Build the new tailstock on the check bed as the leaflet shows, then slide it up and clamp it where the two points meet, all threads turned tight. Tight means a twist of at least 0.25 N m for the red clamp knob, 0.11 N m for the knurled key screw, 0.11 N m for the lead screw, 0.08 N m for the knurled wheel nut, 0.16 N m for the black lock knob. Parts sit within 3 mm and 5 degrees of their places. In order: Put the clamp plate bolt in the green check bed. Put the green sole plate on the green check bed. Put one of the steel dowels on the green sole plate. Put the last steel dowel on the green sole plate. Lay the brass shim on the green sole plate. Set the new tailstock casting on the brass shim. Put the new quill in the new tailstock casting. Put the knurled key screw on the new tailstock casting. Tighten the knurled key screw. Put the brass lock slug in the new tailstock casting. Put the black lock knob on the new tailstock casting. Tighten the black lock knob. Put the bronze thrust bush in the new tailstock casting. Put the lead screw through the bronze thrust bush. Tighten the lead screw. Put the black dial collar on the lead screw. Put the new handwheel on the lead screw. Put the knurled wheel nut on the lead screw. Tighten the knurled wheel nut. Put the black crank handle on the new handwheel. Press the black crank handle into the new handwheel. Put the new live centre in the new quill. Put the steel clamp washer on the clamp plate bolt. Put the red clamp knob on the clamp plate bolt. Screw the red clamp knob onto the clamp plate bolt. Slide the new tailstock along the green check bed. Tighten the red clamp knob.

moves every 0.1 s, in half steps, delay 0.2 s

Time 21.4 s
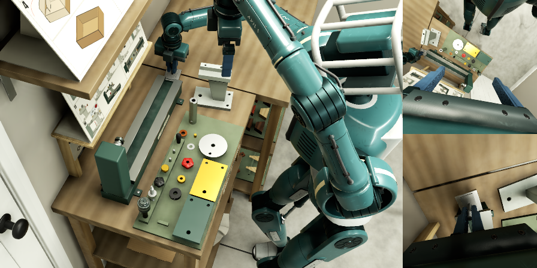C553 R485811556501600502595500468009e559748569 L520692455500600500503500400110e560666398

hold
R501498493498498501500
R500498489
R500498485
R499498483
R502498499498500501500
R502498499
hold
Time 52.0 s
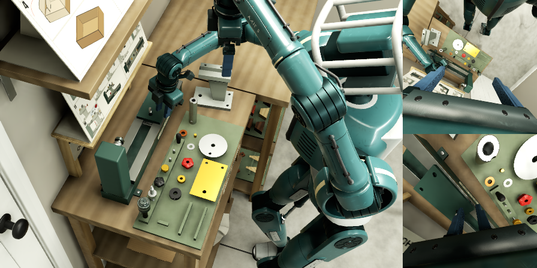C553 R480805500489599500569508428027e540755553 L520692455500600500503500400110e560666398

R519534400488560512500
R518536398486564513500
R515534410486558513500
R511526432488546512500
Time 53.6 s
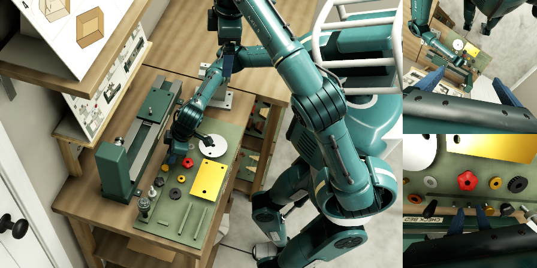C553 R486820467472596499502500400027e535772535 L520692455500600501503501400110e560666398

R505522502
R501500502500500500500
hold
hold
R503502501
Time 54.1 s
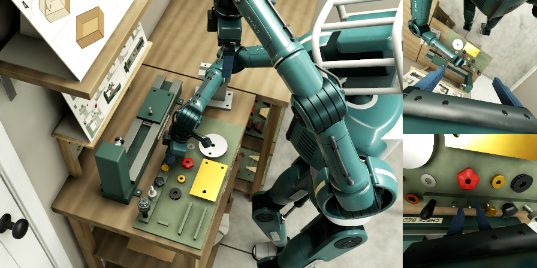C553 R485821468471596500502500400027e535772535 L520692454500600501503501400110e560665397

hold
R500500500500500500500
Re495490504
hold
Re494482505
R502500499
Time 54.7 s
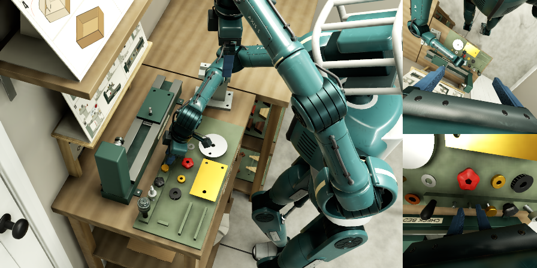C553 R485821468471596500502500400027e535771535 L520692455500600500503500400110e560666398

hold
hold
hold
R500500500
Re489476505
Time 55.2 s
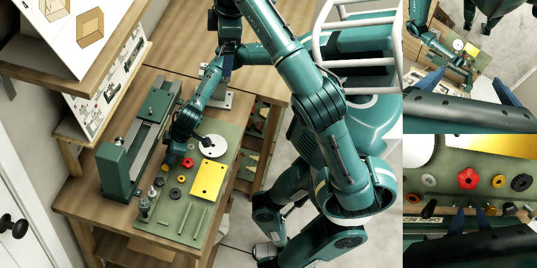C553 R485821468471596500502500400027e534769536 L520692455500600501503501400110e560665397

Re480454509
R500500500e477446508
Re477444504
Re478440501
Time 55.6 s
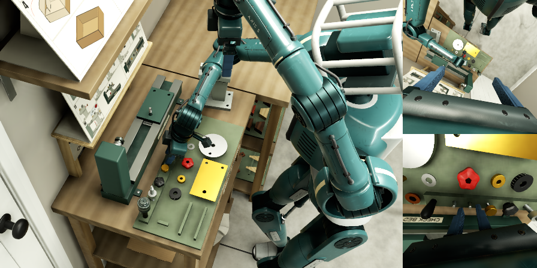C553 R485821468471596500502501400027e532764536 L520692455500600501503501400110e560665397

Re481444497
Re482444493
Re483444490
Re486452489
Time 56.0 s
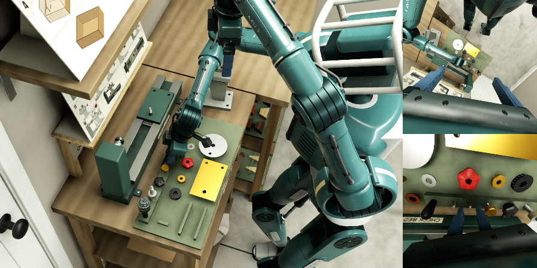C553 R485821468471596500502501400027e527751537 L520692455500600501503501400110e560665397

hold
hold
hold
hold
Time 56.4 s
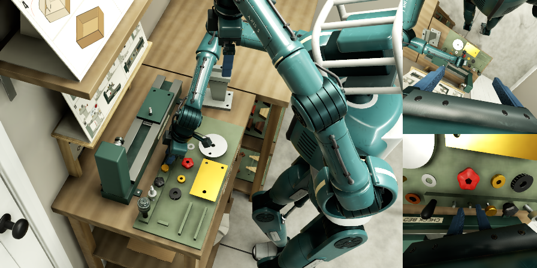C553 R485821468471596500502501400027e524742535 L520692455500600501503501400110e560665397

R505510498499500498500
R509518496500500496473
R507514497
hold
hold
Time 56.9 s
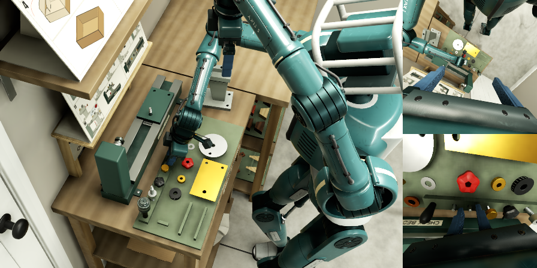C553 R486823467472596500502500400024e524743534 L520692455500600501503501400110e560665397

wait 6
R498502501
hold
hold
R498490501
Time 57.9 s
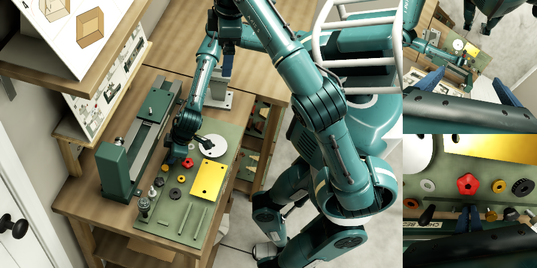C553 R486823467473596500502501400006e524744534 L520692455500600501503501400110e560665397

R498478501
R500464500
R500456504e501474508
R496452526500506500500e510464526
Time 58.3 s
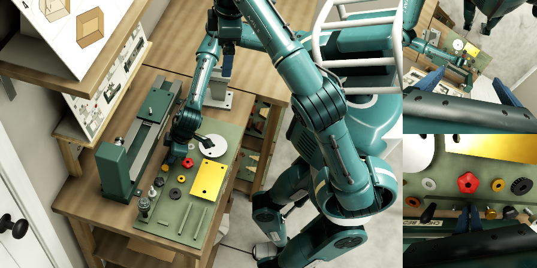C553 R486821467473596500502501400006e524743535 L520692455500600501503501400110e560665397

R491450552499514498500
R486456576499516498500
R483464589500516500500
R481474594500514500500
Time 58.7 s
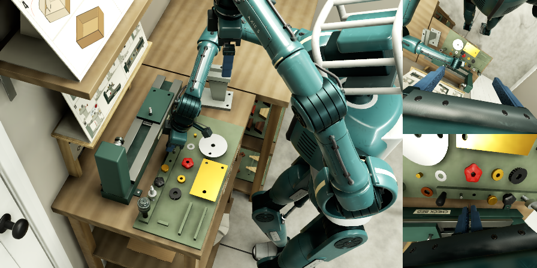C553 R485811473473596501497500400006e527736540 L520692455500600501503501400110e560666397

R481480594500514500500
R477486596500514500500e542488545
R475490597500514500500e540490541
R474494595500514500500e538496536
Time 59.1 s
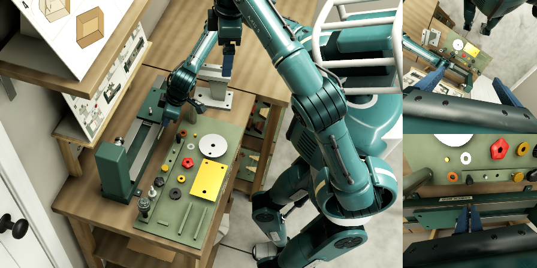C553 R481804494474596504485500401006e536733553 L520692455500600501503501400110e560665397

R473500596500512500500e533502529
R471506596503512501500e528502523
R473512591503512501500e521504517
R478510573500508500500e514504511
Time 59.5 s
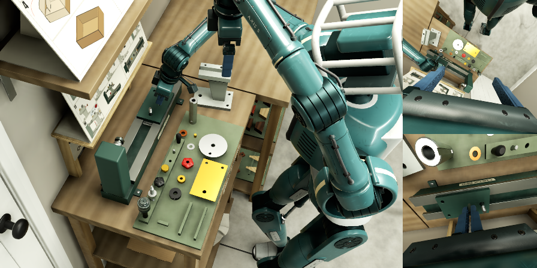C553 R475803515474596506475499403006e544732561 L520692455500600501503501400110e560665397

R484508553500506500500
R492504526
R497502508
hold
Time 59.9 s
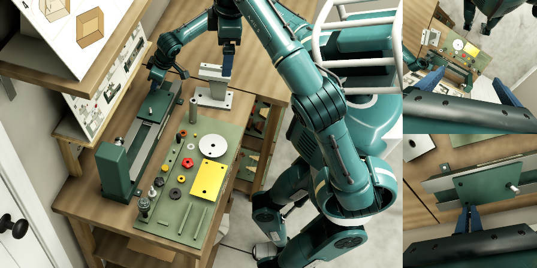C553 R470805532475596508469500405006e548733564 L520692455500600501503500400110e560665397

hold
hold
hold
R501500497
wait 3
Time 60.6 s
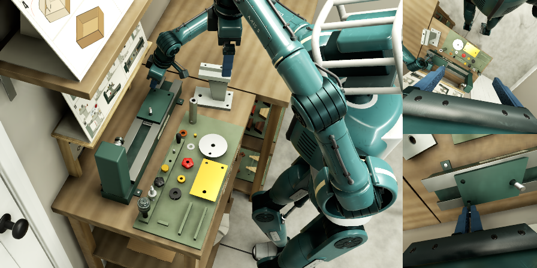C553 R470805533475596509468500405006e548733564 L520692455500600501503501400110e560665397

R500502500
R500506500
R500510500
R500512500
R500512500
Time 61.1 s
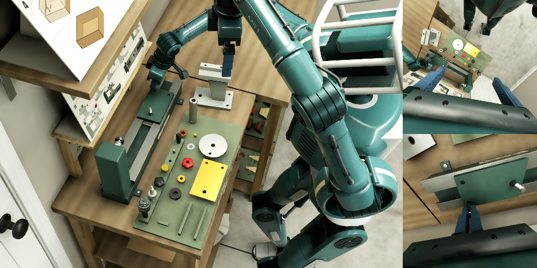C553 R470806532475596509469500405006e548734564 L520692455500600501503501400110e560665397

R501512502
R500500500
hold
hold
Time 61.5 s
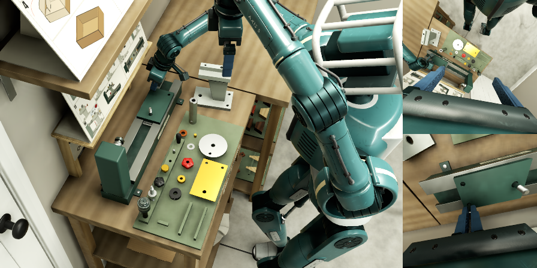C553 R470808533474596509468500405006e548734564 L521692455500600501503501400110e560665397

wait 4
R501504502
R501510502
R501514502503500501500
R500500500500500500500
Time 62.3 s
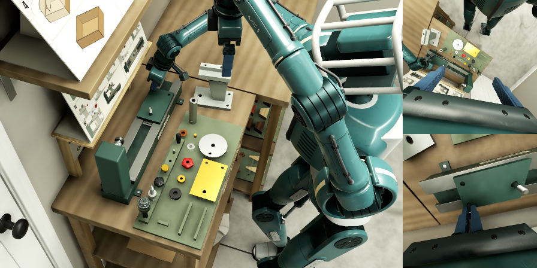C553 R470807533474596509469500405006e548734564 L520692455500600501503501400110e560665397

hold
hold
hold
hold
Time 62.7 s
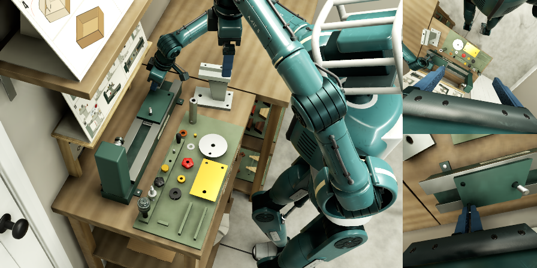C553 R470808533474596508469500405006e548735564 L520692455500600501503501400110e560665397

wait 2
R500504500
R500510500
R501514502502500499500
R498500501500500500500
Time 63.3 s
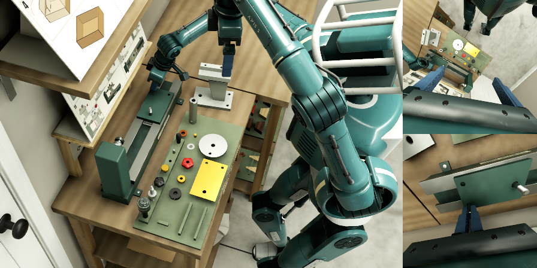C553 R470808533474596509469500405006e548735564 L520692455500600501503501400110e560665397

R498500501
hold
hold
hold
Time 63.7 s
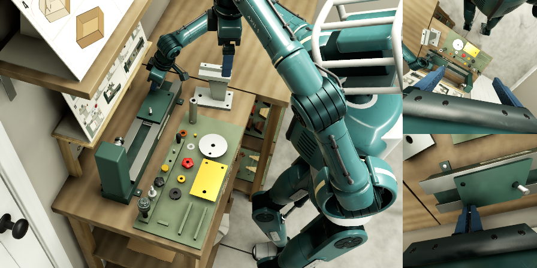C553 R470808533474596509469500405006e548735564 L520692455500600501503501400110e560665397

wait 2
R500504500
R502510499502500499500
R503514501
R503516501
hold
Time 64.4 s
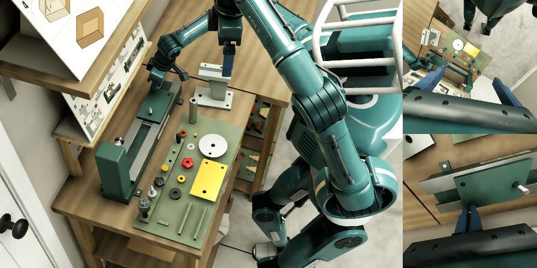C553 R470808533474596509468501405006e548735564 L521692455500600501503501400110e560665397

hold
hold
R500502500
R500500500500500500516
hold
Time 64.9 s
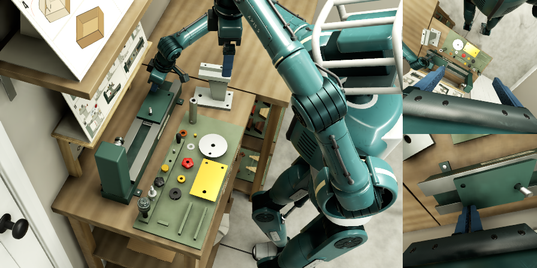C553 R470809533474596509469501405006e548735564 L520692455500600501503501400110e560665397

hold
hold
R500498500
R500488500
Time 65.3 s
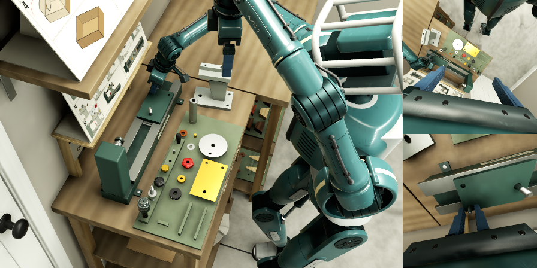C553 R470809533474596509469501405022e548735564 L520692455500600501503501400110e560665397

R501474497500500500505
R507462482
R513456461
R518466433
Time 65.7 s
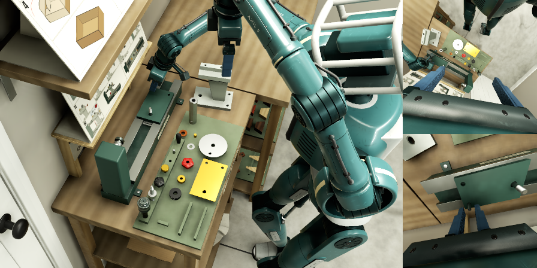C553 R471805532474596510468501405027e548734564 L520692455500600501503501400110e560665397

R522484411e469486474
R523500404499500498500
R520506403
R520514403
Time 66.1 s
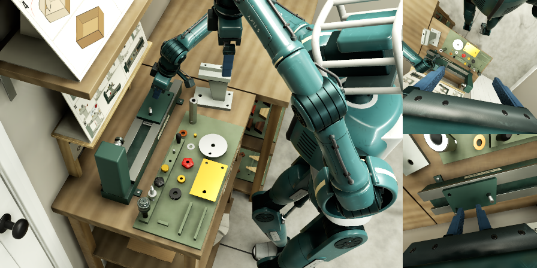C553 R475800516474596510468501405027e545732562 L520692455500600500503500400110e560665397

R520520403
R521526405
R523532409500502500500e454510442
R529542417
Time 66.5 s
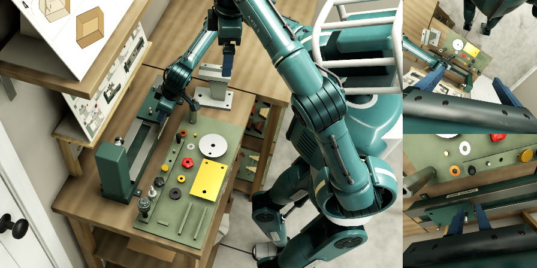C553 R479803494474596509468501405027e535733552 L520692455500600500503500400110e560665398

R534550428499500498500
R532550455
R528540479
R516522493
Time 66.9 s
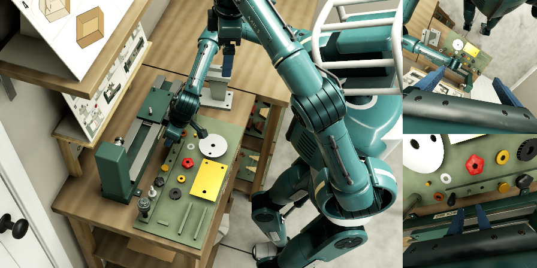C553 R486813477475596510468501405027e527737540 L520692455500600500503500400110e560666398

hold
hold
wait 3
R499500503
hold
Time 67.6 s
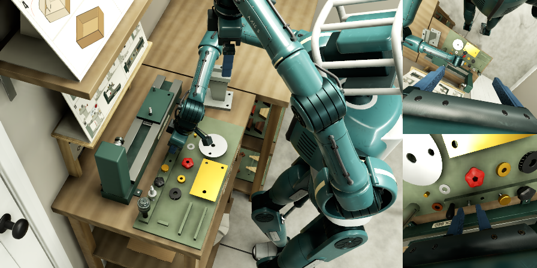C553 R489817476475596509468501405027e526741539 L520692455500600501503501400110e560666398

hold
hold
R502508499
R501518497501500502500
R499520498
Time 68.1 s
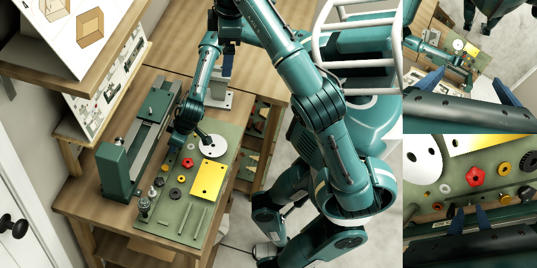C553 R489817476475596509468501405027e526741539 L520692455500600501503501400110e560666398

R500520500
R500518500
R499518498
hold
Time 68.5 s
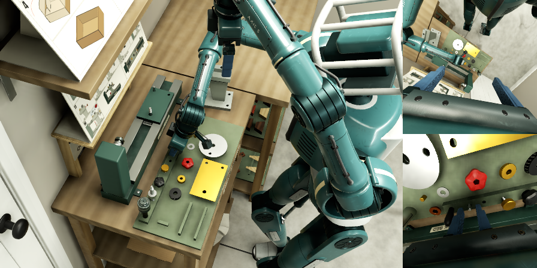C553 R489821476474596510468501405027e526743538 L520692455500600501503501400110e560666398

R502504499
hold
R500500500498500501473
hold
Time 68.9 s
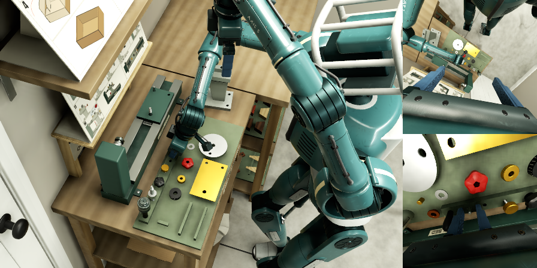C553 R489823476474596510468501405027e526744537 L520692455500600501503501400110e560666398

R500500500500500500500
hold
hold
hold
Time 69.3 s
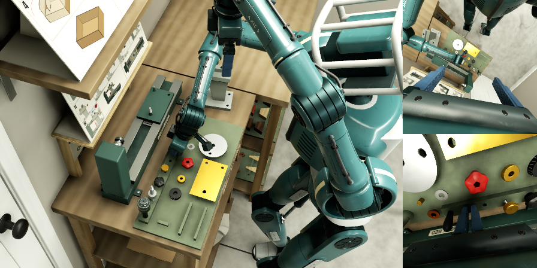C553 R489823476474596509468500405007e526744538 L520692455500600501503501400110e560666398

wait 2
R500488500
R500476500
R500466500e500476504
R499458503
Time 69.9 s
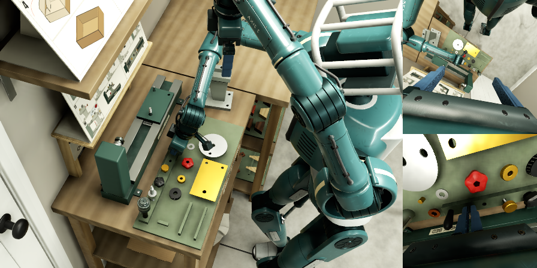C553 R489822476474596509468500405006e526744538 L520692455500600501503501400110e560666398

R492448521
R484444542
R480450564
R481464581
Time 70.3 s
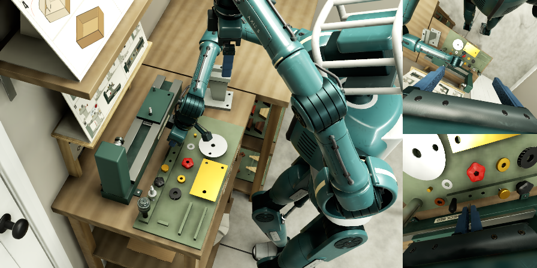C553 R488811479474596509468500405006e527738541 L520692455500600501503501400110e560665397

R485476590e545480561
R490482594e552482558
R493488597e555492554
R495496596e555498550
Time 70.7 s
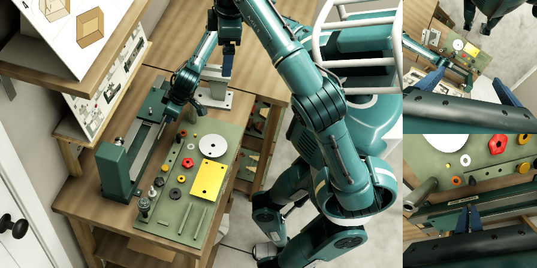C553 R484804497474596509468500405006e536733553 L520692455500600501503501400110e560665397

R498502597502498499500e555500544
R500506592e553504540
R499506575e544502529
R500506553
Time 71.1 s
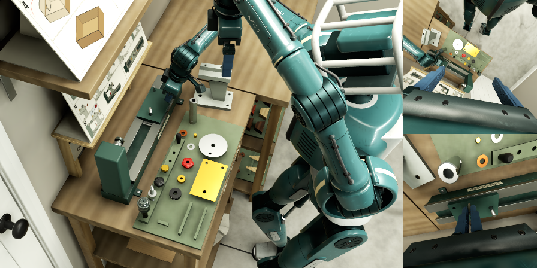C553 R483803519474596509469501405006e548732564 L520692455500600501503501400110e560665397

R499504527
R500502509
hold
hold
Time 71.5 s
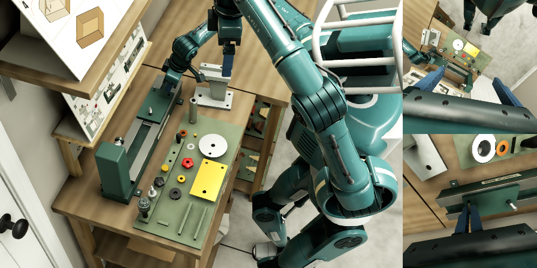C553 R483804528474596509469501405006e555733568 L520692455500600501503501400110e560665397

hold
hold
hold
R499500498
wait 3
R500504500
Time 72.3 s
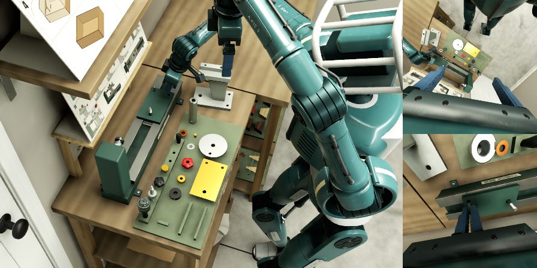C553 R483804528474596509469501405006e555733568 L520692455500600501503501400110e560665397

R500508500
R500510500
R500510500498500501500
R501510502
R501512502
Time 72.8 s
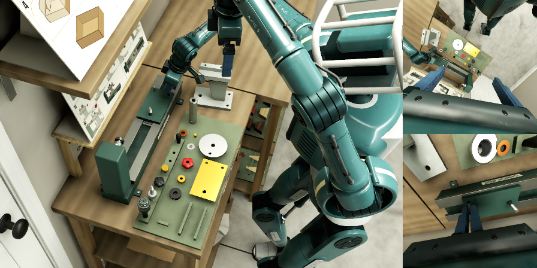C553 R483806528474596509469501405006e554733568 L520692455500600501503501400110e560665397

R500512500
R500512500
R502512499
R502508499
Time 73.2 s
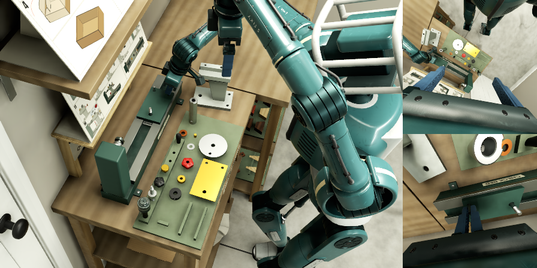C553 R483808528474596509469500405006e555734568 L520692455500600501503501400110e560665397

hold
hold
hold
R500502500500500500500
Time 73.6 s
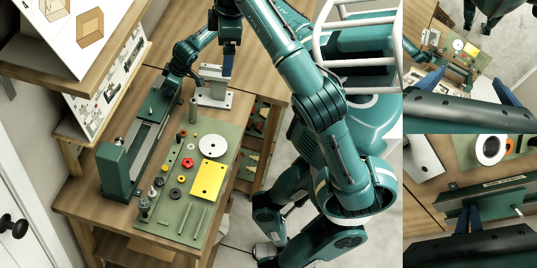C553 R483809528474596509469500405006e554735568 L520692455500600501503501400110e560665397

R500502500500500500516
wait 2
R500498500
R500496500
R500486500
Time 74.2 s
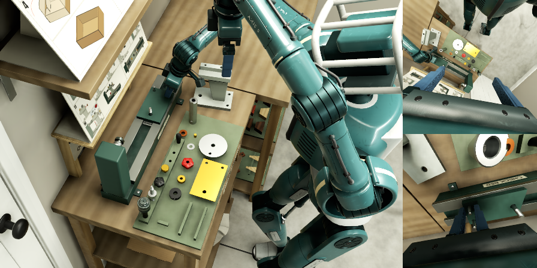C553 R483810528474596509469500405022e554735568 L520692455500600501503501400110e560665397

R503472497500500500540
R510458478500492500540
R521454453503482497540
R533474426509460490540e472484482
